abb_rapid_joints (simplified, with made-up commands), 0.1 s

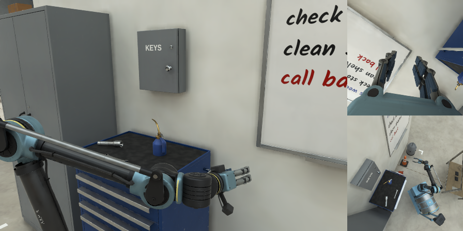R joints 19 -16 104 76 62 75, 812 35 163, 72 65 -23, -68 64 -36, 55. Camera 483 -720 577, 14 96 -25, 99 -15 -1
MoveAbsJ [19.3,-16.0,104.4,75.7,61.8,74.9], v10, fine, tool0;
g_MoveTo 54.8;

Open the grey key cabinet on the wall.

MoveAbsJ [12.9,-19.3,99.6,73.3,57.0,61.3], v400, fine, tool0;
